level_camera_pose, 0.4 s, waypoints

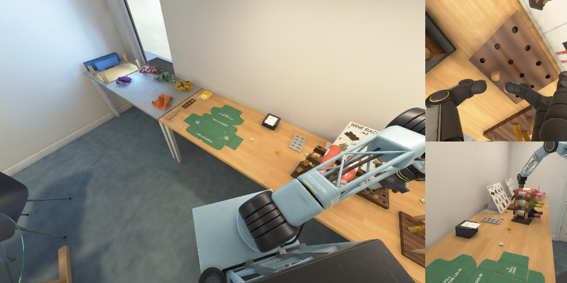R 957 850 307, 0 100 -1, 99 1 14, 35, tips 0 -30 158, 30 124 157, 0 28 160, -30 122 160. Base. Camera 922, 0 78 62, 100 0 0
R739712327500600499599501514035t500500500i500500500m500500500r500500500 B500500500

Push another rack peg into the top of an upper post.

R739723327500600499599500514034r500504496
